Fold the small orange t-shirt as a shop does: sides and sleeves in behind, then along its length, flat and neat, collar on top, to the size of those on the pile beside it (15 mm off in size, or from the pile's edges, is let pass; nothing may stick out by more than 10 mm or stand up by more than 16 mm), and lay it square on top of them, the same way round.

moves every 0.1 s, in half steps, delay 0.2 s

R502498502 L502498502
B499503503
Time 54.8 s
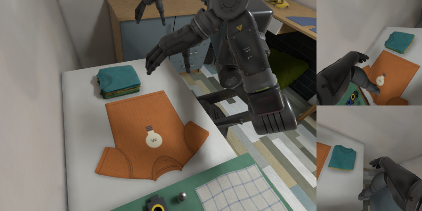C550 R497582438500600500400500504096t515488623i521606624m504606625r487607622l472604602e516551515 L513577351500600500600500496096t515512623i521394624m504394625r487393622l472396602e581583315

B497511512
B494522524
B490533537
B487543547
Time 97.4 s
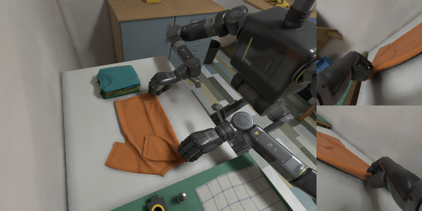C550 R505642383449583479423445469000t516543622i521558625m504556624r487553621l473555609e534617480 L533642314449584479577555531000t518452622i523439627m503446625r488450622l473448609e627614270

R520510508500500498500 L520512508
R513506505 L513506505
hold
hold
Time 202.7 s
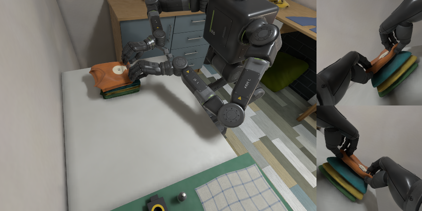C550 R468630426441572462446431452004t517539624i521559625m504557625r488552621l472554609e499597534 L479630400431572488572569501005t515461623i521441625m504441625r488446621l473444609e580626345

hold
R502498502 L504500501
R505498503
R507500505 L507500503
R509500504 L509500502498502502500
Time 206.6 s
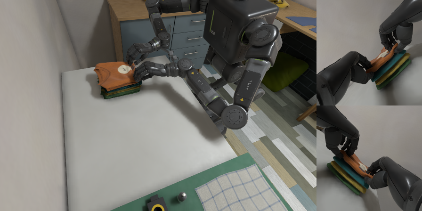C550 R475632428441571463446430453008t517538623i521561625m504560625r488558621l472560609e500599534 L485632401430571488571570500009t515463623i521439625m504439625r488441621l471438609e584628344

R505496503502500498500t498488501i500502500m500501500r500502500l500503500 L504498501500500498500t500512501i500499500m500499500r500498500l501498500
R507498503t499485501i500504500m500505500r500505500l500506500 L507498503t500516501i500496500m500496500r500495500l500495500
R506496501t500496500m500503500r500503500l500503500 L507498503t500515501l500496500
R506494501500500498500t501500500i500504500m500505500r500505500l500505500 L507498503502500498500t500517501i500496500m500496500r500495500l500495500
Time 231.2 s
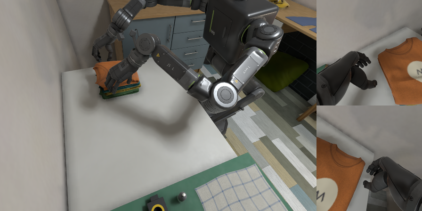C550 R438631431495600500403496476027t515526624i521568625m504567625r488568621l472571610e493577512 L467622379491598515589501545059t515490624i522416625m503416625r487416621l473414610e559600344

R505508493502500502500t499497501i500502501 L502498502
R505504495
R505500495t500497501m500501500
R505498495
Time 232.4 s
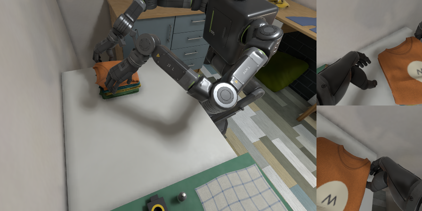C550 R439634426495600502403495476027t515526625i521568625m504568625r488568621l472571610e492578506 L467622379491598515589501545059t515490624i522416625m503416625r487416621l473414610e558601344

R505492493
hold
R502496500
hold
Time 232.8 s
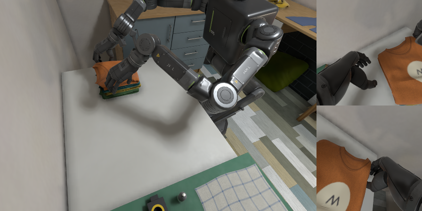C550 R440633424495600502403495476027t515526625i521568625m504568625r488568621l472571610e492578505 L467622379491598515589501545059t515490624i522416625m503416625r487416621l473414610e558601344

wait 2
L499498504500508500500t500502500i499499500m501499500r500498500l500499500
L497496507500518500500t500503500i499498500m501497500r500497500l500498500
L498496509498526500500i500498500e501490496
L498496509498528500500t500502500i500497500m500497500r500498500l500498499
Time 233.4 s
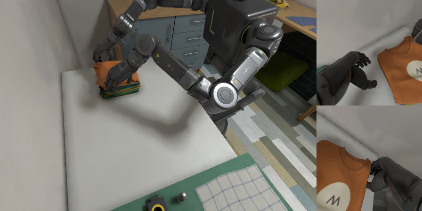C550 R440633424495600502403495476027t515526625i521568625m504568625r488568621l472571610e492578505 L467623379492598516591501542060t515491624i521416625m504416625r487415621l473413610e558601344

L496496509498530500500
L494498511498530500500t500502500i500497500m500498500r500498500l500497499
L494496511498532498500
L495496513498534498500t501503500i500498500m500498500r500497500
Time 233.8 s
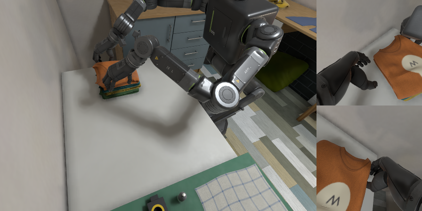C550 R440633424495600502403495476027t515526625i521568625m504568625r488568621l472571610e492578505 L466622380495599516597501524066t514493624i521413625m504412625r487412621l473413610e559599343

L492496512498536500500l500498499
L492498512498536500500t500503500i500498500m500498500r500498500l500498499
L492496512498536500500
L492496512498536500500i500498500m500498500r500499500l499496499
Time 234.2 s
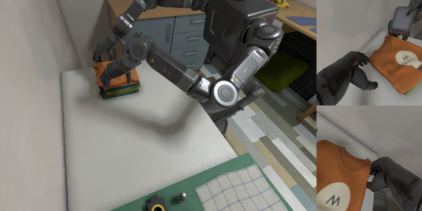C550 R440633424495600502403495476027t515526625i521568625m504568625r488568621l472571610e492578505 L464622383499599515600501500071t515496625i521410625m504410625r487409621l473410609e558598344

L492498512498534500500t500501500i500499500r500499500
L492498510498534500500
L494496509498532500500
L494496509498532502500
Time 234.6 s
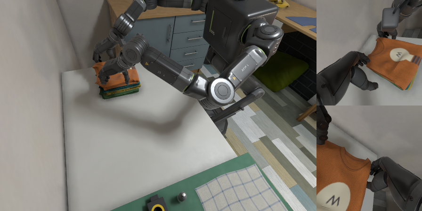C550 R440633424495600502403495476027t515526625i521568625m504568625r488568621l472571610e492578505 L463622385503599513597500476074t515498625i521409625m504409625r487408621l472407608e555598346

L491500508498532502500
L489504508498532500500
L489506506498530500500
L489506506498528500500
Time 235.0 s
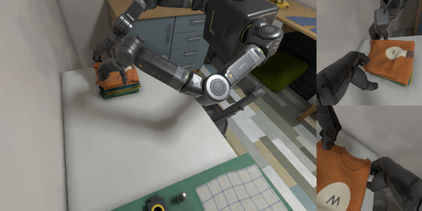C550 R440633424495600502403495476027t515526625i521568625m504568625r488568621l472571610e492578505 L461622386505599511589501455074t515498625i521409625m504408625r487408621l472407608e552597350

L491508504498524502500
L493508504498520502500
L496510503
L498508502500506500500
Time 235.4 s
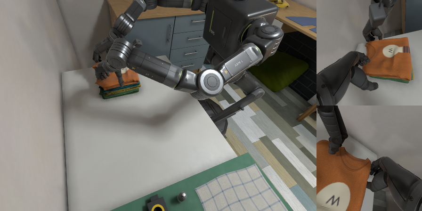C550 R440633424495600502403495476027t515526625i521568625m504568625r488568621l472571610e492578505 L458624387506599509579501439074t515498625i521409625m504408625r487408621l472407608e547595354

L500508502
L500508502
L500508502
L502508502
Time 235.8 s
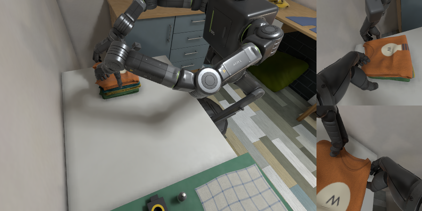C550 R440633424495600502403495476027t515526625i521568625m504568625r488568621l472571610e492578505 L458626387507599509576501435074t515498625i521409625m504408625r487408621l472407608e546595356

L502508502
L502508502
L502506502
L502504502
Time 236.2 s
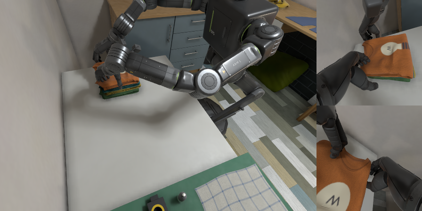C550 R440633424495600502403495476027t515526625i521568625m504568625r488568621l472571610e492578505 L457629387507599509576501436074t515498625i521409625m504408625r487408621l472407608e546596357

hold
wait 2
L502500500
R504498499 L504500497
R504496497 L504500497
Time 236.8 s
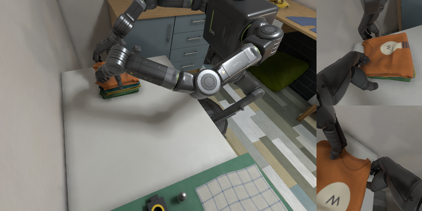C550 R440633424495600502403495476027t515526625i521568625m504568625r488568621l472571610e492578505 L457630388507599509576501436074t515498625i521409625m504408625r487408621l472407608e546597357

R503496495 L504498497
R503496495 L504498497
R505498497 L505498495
R505498497 L505498495
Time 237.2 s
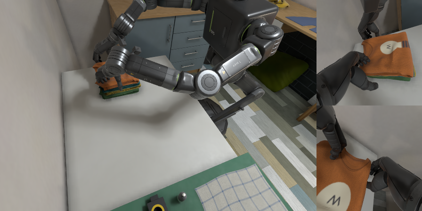C550 R440632424495600502403495476027t515526625i521568625m504568625r488568621l472571610e492578504 L458630387507599509576501436075t515498625i521408625m504408625r487408621l472407608e547597357

R505498495 L505498495
R505498495498500498500 L505498497
R505498495 L505498495
R503498495496500499500
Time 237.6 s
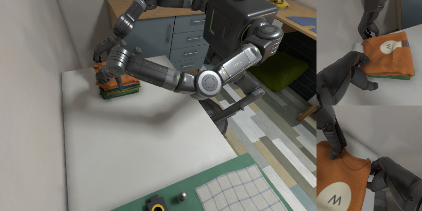C550 R441632423495600502403495476027t515526625i521568625m504568625r488568621l472571610e492578504 L458630386507599509576501436075t515498625i521408625m504408625r487408621l472407608e547597356

R503498495 L503498495
R504498497 L504498497
R504498497498500500500 L504498497
R504498497
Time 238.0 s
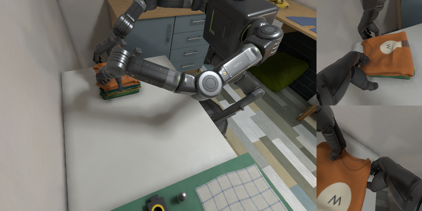C550 R441632422496600500403496476027t514526625i521568625m504568625r488568621l472571610e492578504 L458630385506599509576501436075t515498625i521408625m504408625r487408621l472407608e547598355

hold
Rt502500499
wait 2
R502498500t502499500
R504498499498500500500
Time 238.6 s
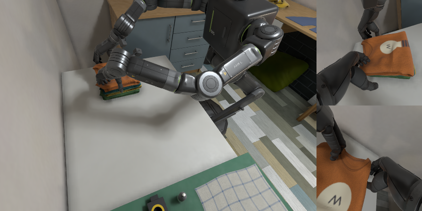C550 R441632421496600499403495476027t515526624i521568625m504568625r488568621l472571610e492578504 L459630385507599509577501436075t515498625i521408625m504408625r487408621l472407608e548598355

R504498497498500498500
R504498497498500498500t501500501
R504498497498500498500
R504498497496500501500
R504498497496500501500
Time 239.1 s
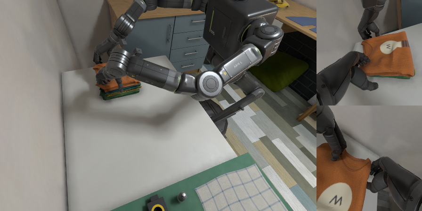C550 R442632421496600498403496476028t516525624i521568625m504568625r488568621l472571610e492579503 L459630385507599509577501436075t515498625i521408625m504408625r487408621l472407608e548598355

R503498495496500499500
hold
R504498497
R504498497498500500500
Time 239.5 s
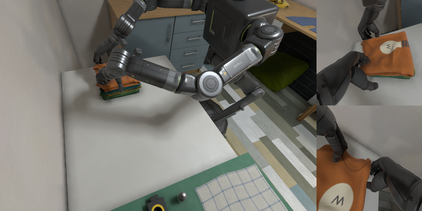C550 R442632420496600496403495476027t516526625i521568625m504568625r488568621l472571610e492579504 L459630385507599509577501436075t515498625i521408625m504408625r487408621l472407608e548598355

R504498497t499500500
R502498500498500500500
hold
hold
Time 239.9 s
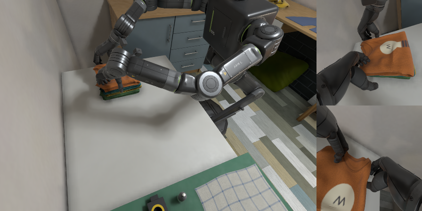C550 R442632419497600494403496476027t516526625i521568625m504568625r488568621l472571610e492579504 L459630385507599509577501436075t515498625i521408625m504408625r487408621l472407608e548598355

hold
R501498504
R499498506
R498498511
R497498513t500499500
R497498513498500500500e500494510
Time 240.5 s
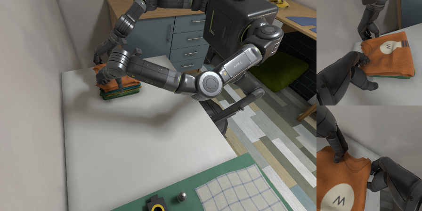C550 R442632419497600494403496476027t515526624i521568625m504568625r488568621l472571610e492579504 L459630385507599509576501436075t515498625i521408625m504408625r487408621l472407608e548598355

R497498513
R497496515498500498500
R497498517498500498500
R495496517496500499500t500501500
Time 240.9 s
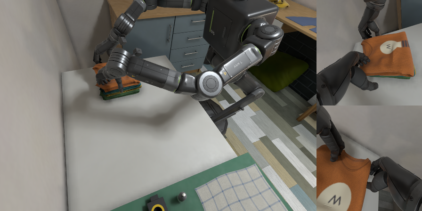C550 R441632421497600493403495476028t515525624i521568625m504568625r488568621l472571610e492578506 L459630385506599509577501436075t515498625i521408625m504408625r487408621l472407608e548597355

R495498515
R495496515496500499500
R497496517496500499500
R498496519496500499500
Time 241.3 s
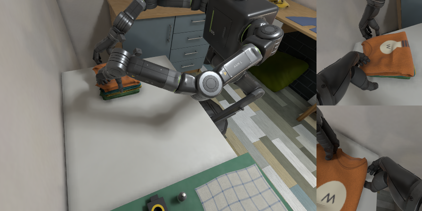C550 R440632424498600491403496476027t515526624i521568625m504568625r488568621l472571610e492579510 L459630385507599509576501436075t515498625i521408625m504408625r487408621l472407608e548598355

R497496517496500499500
R499494516494500499500
R501494514494500499500
R499494516494500499500
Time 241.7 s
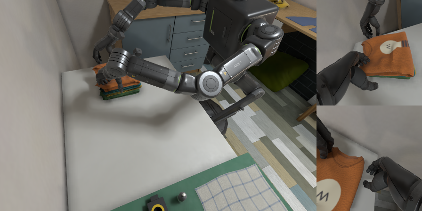C550 R439632428499599488403496477027t515526624i521568625m504568625r488568621l472571610e493580514 L459630385507599509576501436075t515498625i521408625m504408625r487408621l472407608e548598355

R501496514
R500496512496500499500
R502496508496500499500
hold
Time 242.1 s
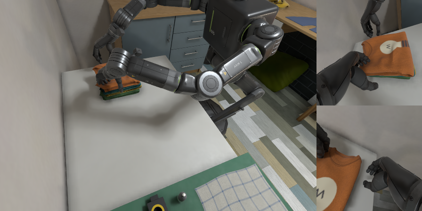C550 R439631430499599484403495477027t515526624i521568625m504568625r488568621l472571610e493580518 L459630385507599509577501436075t515498625i521408625m504408625r487408621l472407608e548598355

hold
R502498502
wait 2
R502494500t500499500i500501500m500501500r500501500
R502488500500498500500t500498500l500501500
R502484498i500501500m500501500
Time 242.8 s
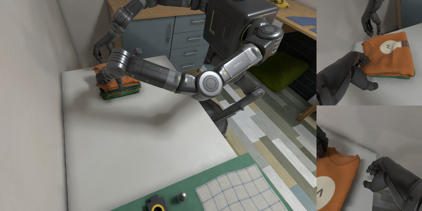C550 R439631431500598482403495477027t515526624i521568625m504568625r488568621l472571610e493580520 L459630385507599509577501436075t515498625i521408625m504408625r487408621l472407608e548598355

R502484498502498500500i500502500m500502500r500502500l500502500
R502484498t500499500
R501482496502500500500t500499500m500502500r500502500
R503482493502500500500i500501500
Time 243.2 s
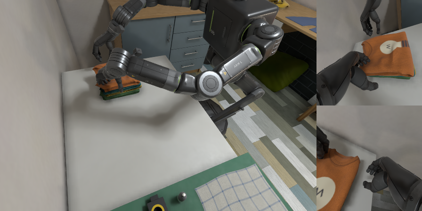C550 R439629431500598483403496476030t515524624i521569625m504569625r488570622l472572610e493580519 L459630385507599509576501436075t515498625i521408625m504408625r487408621l472407608e548598355

R503484493504498499500t500498500i500501500m500501500r500501500l500502500
R505486493
R504486491504500501500t500498500i500501500m500501500r500501500
R504484489i500501500r500501500
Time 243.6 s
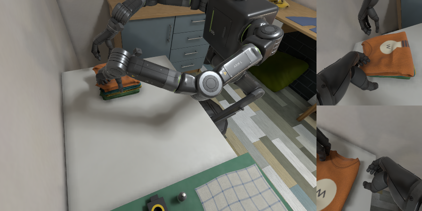C550 R439626430501599485403497475033t515523624i521571626m504571625r487572622l472573610e493578518 L459630385507599509577501436075t515498625i521408625m504408625r487408621l472407608e548598355

R505484487504500501500i500502500m500501500r500502500l501501500
R507484484504500501500t500499500m500501500r500501500
R508486480504500501500m500501500r500501500e499486474
R506488480504500501500t500499500
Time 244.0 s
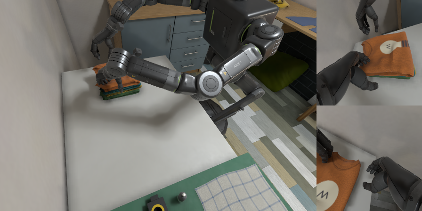C550 R439624428500599487403497475036t515522624i521572626m504572626r487573622l472575610e493576515 L459630385507599509576501436075t515498625i521408625m504408625r487408621l472407608e548598355

R508492480504500501500
R508494480
R510498480502500502500
R510500480502500502500
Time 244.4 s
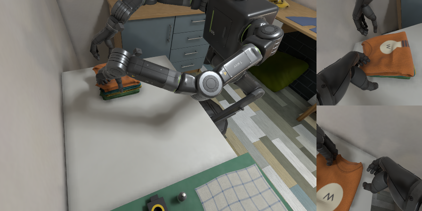C550 R440622424500600490403497475038t515521624i521573626m504573626r487574622l473575610e492574510 L459630385507599509577501436075t515498625i521408625m504408625r487408621l472407608e548598355

R510504480502500502500
R509506484
R506508489
R505508493
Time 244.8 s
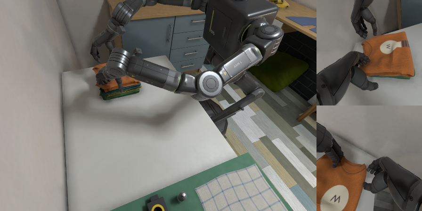C550 R442622420499600492403497475038t515521624i521573626m504573626r487574622l473575610e492574506 L459630385507599509576501436075t515498625i521408625m504408625r487408621l472407608e548598355

R503510495
R504510497
R504512499
R502512500
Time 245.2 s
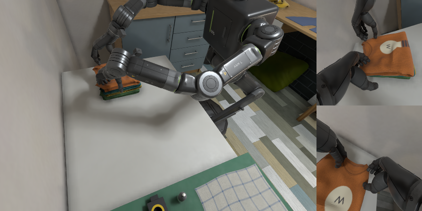C550 R443625418499600492403497475038t515521624i521573626m504573626r487574622l473575610e492575504 L459630385507599509576501436075t515498625i521408625m504408625r487408621l472407608e548598355

R502514500
R502514500
R504514499
R502512500
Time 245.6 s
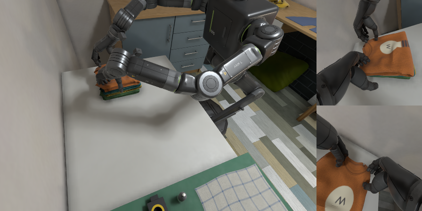C550 R443627417499600492403497475038t515521624i521573626m504573626r487574622l473575610e492577504 L459630385507599509577501436075t515498625i521408625m504408625r487408621l472407608e548598355

R502510502
R502506502
hold
hold
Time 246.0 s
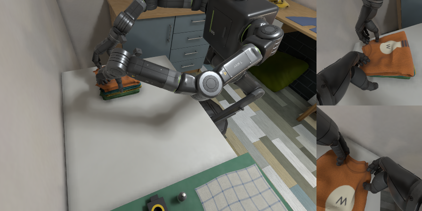C550 R443630417499600492403497475038t515521624i521573626m504573626r487574622l473575610e493578503 L459630385507599509577501436075t515498625i521408625m504408625r487408621l472407608e548598355

R502498502 L502496500
R502488502 L502488500
R502476502t501499500e499482496 L502478502
R502468502 L502472502
R502466502t500499500 L504470501e495480497
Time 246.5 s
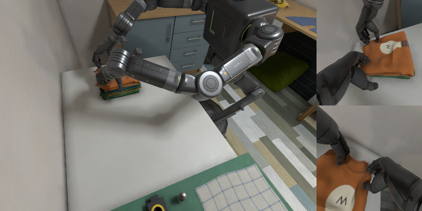C550 R443630417499600492403497475037t515521624i521573626m504573626r487574622l473575610e493578503 L459630384507599509576501436075t515498625i521408625m504408625r487408621l472407608e548597355

R502470502 L504472501
R500472502i500501500m500501500r500501500l500501500 L504474499500498500500
R503478504 L506480499500494500500
R504480507t500499500m500502500r500501500l500502500 L507478496500490500500
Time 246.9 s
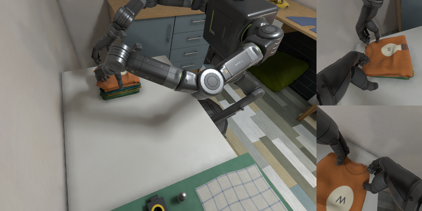C550 R443624417499600492403497475038t515520624i521573626m504573626r487574622l473575610e492574504 L459624384506599509577501436075t515498625i521408625m504408625r487408621l472407608e547594354

R506482511498500500500i500501500r500501500 L513480495502486500500
R507480513t500498500i500502500m500502500r500502500l500502500 L517480494502484498500
R507482515496500499500 L519480492502480498500
R509482514t500498500i500502500m500502500r500502500l500502499 L521482492502478498500
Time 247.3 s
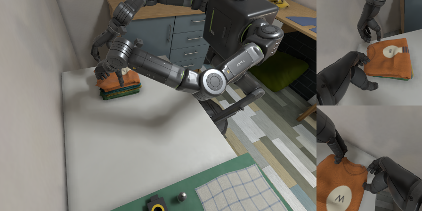C550 R443621418499600492403497475040t515519624i521574626m504575626r487575622l473577610e492573505 L460621384506599509580501440075t515498625i521408625m504408625r487408621l472407608e549593352

R510484518496500499500t500498500r500502500l500502499 L523484491502476500500
R512484518t500498500i500502500m500502500r500502500l500502500 L525484491502476500500
R510486520498500498500t500497500i500502500m500502500r500502500l500503500 L523482493502474500500
R510486520498500498500r500502500 L523484493502476500500
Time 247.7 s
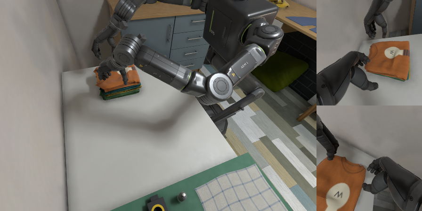C550 R445618421499599489403497475045t515517624i521577626m504577626r487577622l473579609e493572509 L464618382506599511588500453075t515498625i521408625m504408625r487408621l472407608e553594347

R512486520t500497500i500503500m500502500r500503500l500502500 L522484496502478500500
R512486520498498500500r500502500 L522486496500478500500
R514484518498496500500t500497500i500503500m500503500r500503500l500503500 L520484498500480500500
R514486520500494498500l500502500 L520486500500480500500
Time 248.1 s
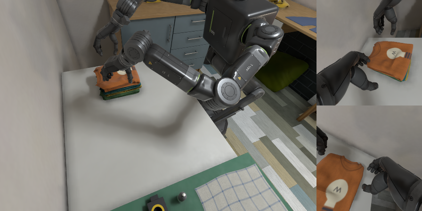C550 R447615425500599488403497475050t515515624i521579626m504579626r487580622l473582609e493571514 L468615380504599514595501468075t515498625i521408625m504408625r487408621l472407608e558595343

R514486520500492498500t500497500i500503500m500503500r500503500l500503500 L520486500500482500500
R515488521500490498500 L520488500500482500500
R515488521500490498500t500496500i500503500m500504500r500503500l500503500 L520488500500482498500
R517488521500488498500t500498500m500502500l500501500 L521488502500482498500e510490490
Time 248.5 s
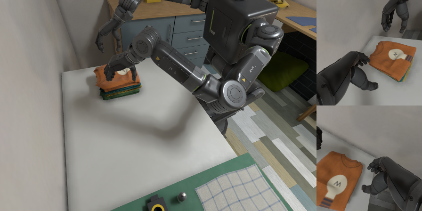C550 R449613428501599487404497471056t515512624i521582626m504582626r487583622l472585609e493571519 L471612380502599514598501482075t515498625i521408625m504408625r487408621l472407608e561594340

R517488521500488498500t500496500i500503500m500504500r500503500l500503500 L519488502500482500500
R517488521500488498500t500498500m500502500l500502500 L518490500500484500500
R516490519500486498500t500496500i500504500m500504500r500504500l500502499e505496524 L519490502500484500500
R516492519500486500500l500501500e508492527 L519492502500484500500
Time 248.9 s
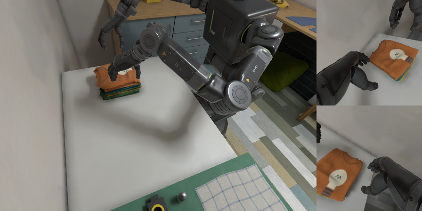C550 R452611432503599487407498464062t515508624i521585626m504585626r487586622l472588609e494571525 L475610380500599514600500494075t515498625i521408625m504408625r487408621l472407608e564593337

R514492520500488500500t500496500i500503500m500503500r500503500l500503499e507496523 L517492503500486500500
R514492520500488498500i500502500r500502500 L517492503500488500500
R514496518502488498500t500497500i500503500m500503500r500503500l500503499 L515496503500488500500
R513496514502490498500 L513494503500490500500
